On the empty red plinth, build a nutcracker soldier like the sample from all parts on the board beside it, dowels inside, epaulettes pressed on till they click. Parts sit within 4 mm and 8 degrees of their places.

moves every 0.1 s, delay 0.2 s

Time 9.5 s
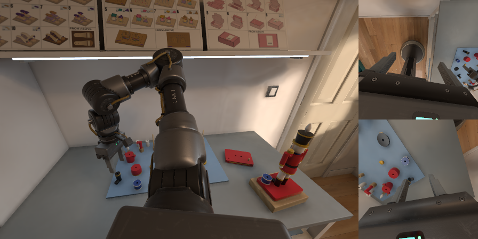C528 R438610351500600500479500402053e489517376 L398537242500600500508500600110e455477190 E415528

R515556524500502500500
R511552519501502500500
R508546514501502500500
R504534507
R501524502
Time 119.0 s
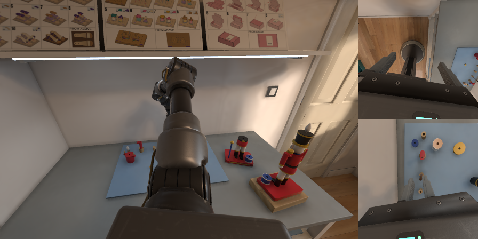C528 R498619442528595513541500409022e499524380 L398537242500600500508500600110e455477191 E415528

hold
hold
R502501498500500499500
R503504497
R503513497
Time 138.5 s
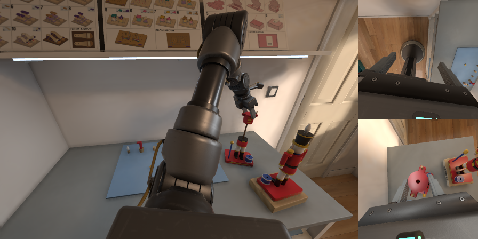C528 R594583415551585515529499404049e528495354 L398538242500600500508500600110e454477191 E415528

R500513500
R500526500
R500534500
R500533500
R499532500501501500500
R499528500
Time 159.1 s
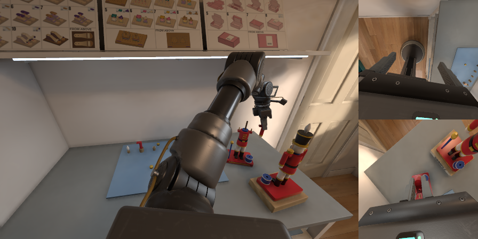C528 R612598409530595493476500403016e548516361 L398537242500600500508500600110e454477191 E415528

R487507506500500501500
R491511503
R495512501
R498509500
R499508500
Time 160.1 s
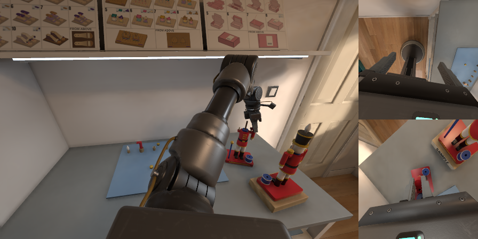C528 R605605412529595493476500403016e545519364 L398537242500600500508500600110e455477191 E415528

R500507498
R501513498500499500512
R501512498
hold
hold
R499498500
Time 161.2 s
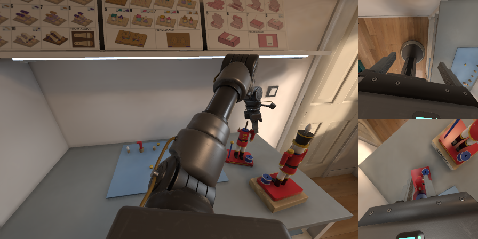C528 R605604412529595493477500403028e546518363 L398537242500600500508500600110e454477191 E415528

R485472476500497502500
R473490473500496503500e489464477
R460507476499496505500
R448520489498496506500
R442524503498495506503
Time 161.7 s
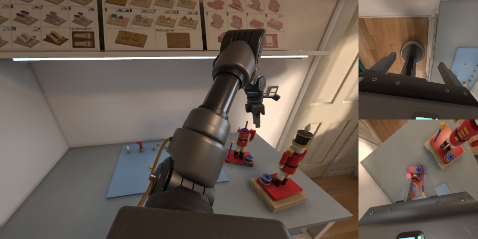C528 R597592403527596494481499402028e541503355 L398537242500600500508500600110e454477191 E415528

R438526514497494507500
R435525519497494508500
R435523522497494508500
R434521523498494508500
R433520523498493508500
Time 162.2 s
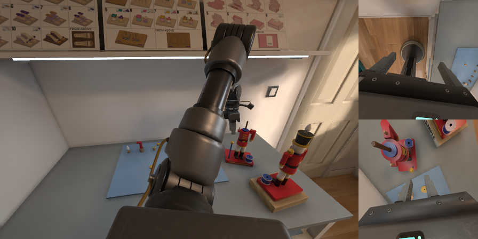C528 R567604406517598492491494401031e535500356 L398537242500600500508500600110e455477191 E415528

R434518523498494508500
R433517522499494507500e479514519
R432516521499495506500
R431514519500495505500
R431512517501496504500
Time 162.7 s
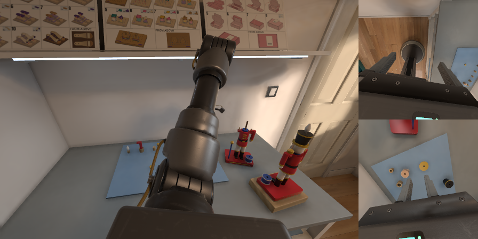C528 R534614418505599490503490401031e526507366 L398537242500600500508500600110e454477191 E415528

R432511514502496504500
R431511513503496503500
R430510511503497502500
R429509510503498501500
R430508508503498501500e461512509
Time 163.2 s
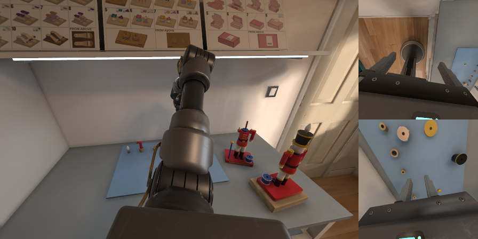C528 R499620426500600492510492401031e513514374 L398537242500600500508500600110e454477191 E415528

R429508507504497500500
R430508506504497500500
R429508505503498500500
R431509505503499501500
R435511504502499501500
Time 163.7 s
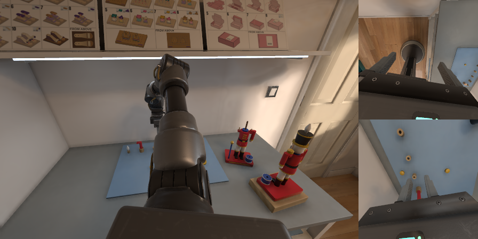C528 R463624430501600498514497401031e492521378 L398538242500600500508500600110e455477191 E415528

R444513503
R454514501501498501500
R471516500
R485516500
R496511501
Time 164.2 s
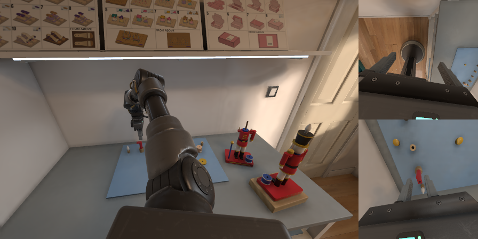C528 R436631431501600500516500401031e470533378 L398538242500600500508500600110e455477191 E415528

R500506501
R500502500
hold
hold
hold
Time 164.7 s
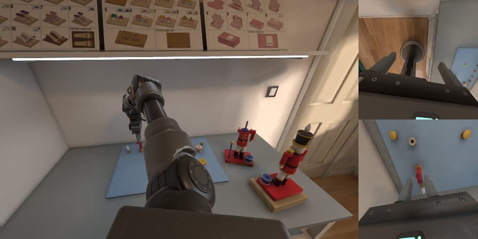C528 R433636431500600500517500401031e466537378 L398537242500600500508500600110e454477191 E415528

hold
R503501499
R505504498500501500500
R504511499
R502517499
R500519500
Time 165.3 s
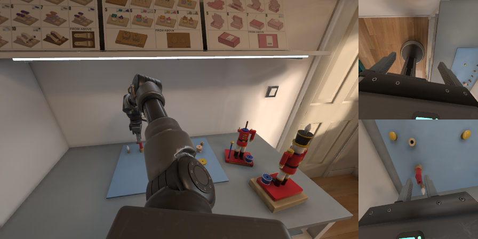C528 R434636431500600500516500401031e467537378 L398538242500600500508500600110e455477191 E415528

R500515500500500500469
R500509500
hold
hold
R500499500
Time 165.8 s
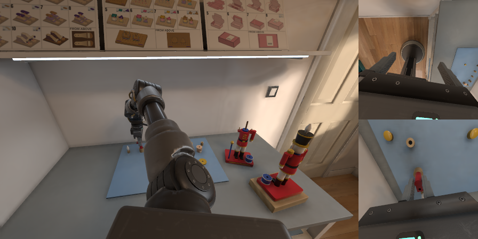C528 R435644431500600500516500401017e467542379 L398538242500600500508500600110e455477191 E415528

R500492500
R500483500
R500474499
R503468500500498500500
R516469504500493500500
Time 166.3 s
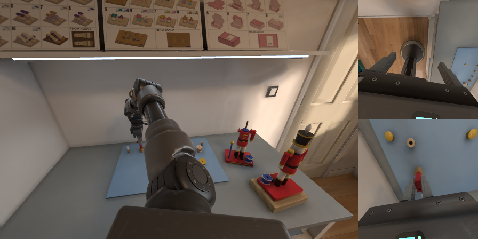C528 R435641431500600500516500401016e467540379 L398538242500600500508500600110e455477190 E415528

R531474509500488499500e518478499
R546485512500483499500e526481501
R556492514500478500500e531485503
R562498512500473500500
R564500509500470500500
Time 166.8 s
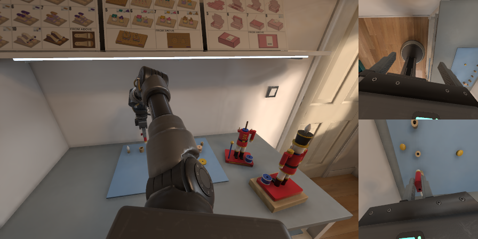C528 R445628434500600500531500405016e475530379 L398538242500600500508500600110e455477191 E415528

R565500504501467499500
R564499500501466500500
R563498496501464500500
R562497494500464499500
R560496492500464499500
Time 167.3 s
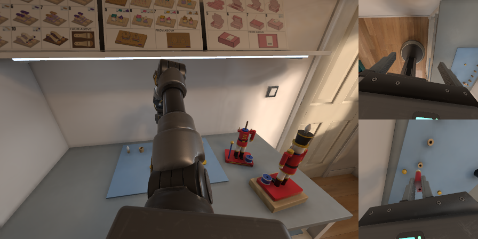C528 R477627438499600501575501434016e492523379 L398538242500600500508500600110e454477191 E415528

R559495491501463499500
R558495490501463499500e514491495
R558494489500463499500e512495497
R558494489500464499500e513498498
R558492489500464500500
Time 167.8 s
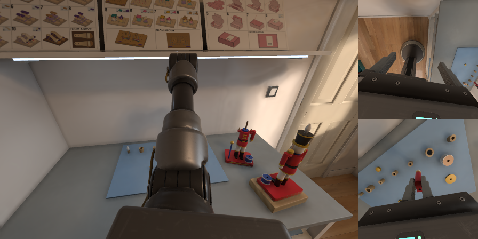C528 R504626434499600501599501485016e503517376 L398538242500600500508500600110e454477191 E415528

R559489488500463500500
R559485486500463499500
R559479482500464499500
R558473480500465499500
R557467477500467499500
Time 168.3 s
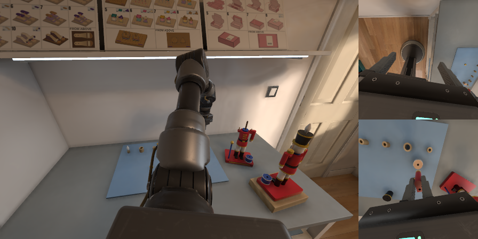C528 R536621428499600501585500553016e511516375 L398537242500600500508500600110e454477191 E415528

R554464475499469499500
R550464474499472499500e528481480
R546466475499477499500e531478475
R539471477500482500500e529480475
R532479480500487500500e523486480
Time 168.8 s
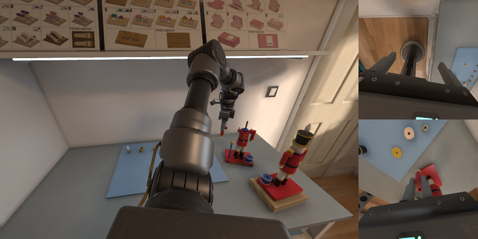C528 R564605417500600500543500590016e523510369 L398537242500600500508500600110e454477191 E415528

R520493487500492500500e514494489
R510504494499496499500
R503508499
R501506500
hold
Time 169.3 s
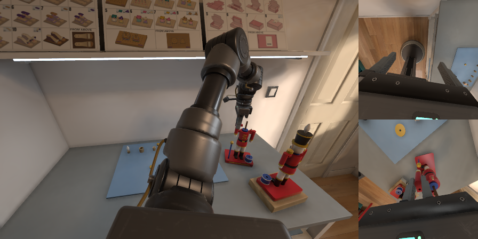C528 R578597409500600500524500597016e533505361 L398538242500600500508500600110e454477191 E415528

R500500499
R500499499501500501500
hold
hold
hold
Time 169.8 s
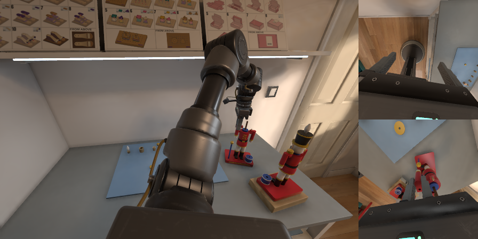C528 R578599409500600500524500597016e533506362 L398538242500600500508500600110e454477191 E415528

hold
hold
R501501511
R502502523500499499500e511511503
R503503527e513514503
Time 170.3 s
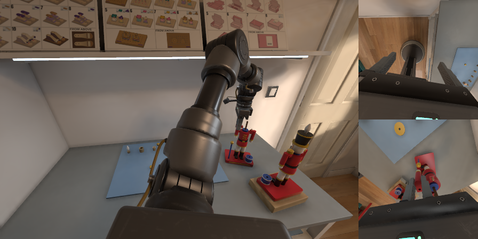C528 R578599409500600500524500597016e534505361 L398538242500600500508500600110e454477191 E415528

R504503521e511512503
R506507511
R507510502
R505510498
R502508499e505503499
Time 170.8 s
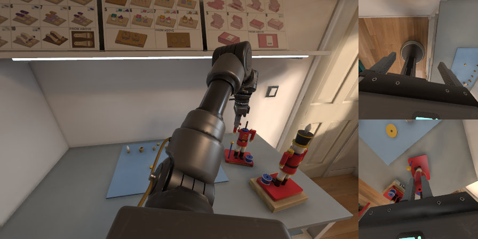C528 R580601418500600500523500597016e539511363 L398537242500600500508500600110e454477191 E415528

R500508500
R500508500
hold
hold
R500500499
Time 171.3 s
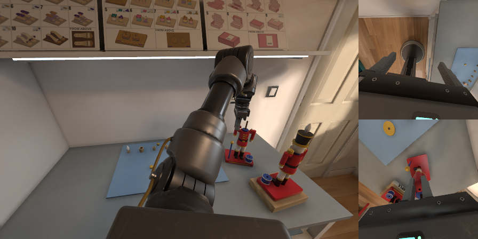C528 R581606418500600500523500597016e541513363 L398537242500600500508500600110e455477191 E415528

hold
hold
R500507499
R500514498500500501512
R500513498e506505500
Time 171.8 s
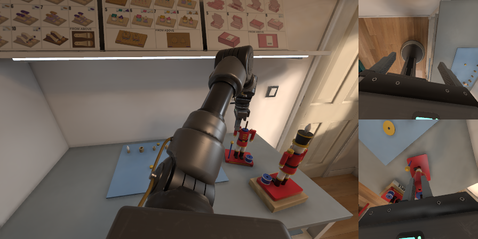C528 R581606418500600500523500597016e541514363 L398537242500600500508500600110e455477191 E415528

Re505502499
hold
R499498499
R499490499
R499482499
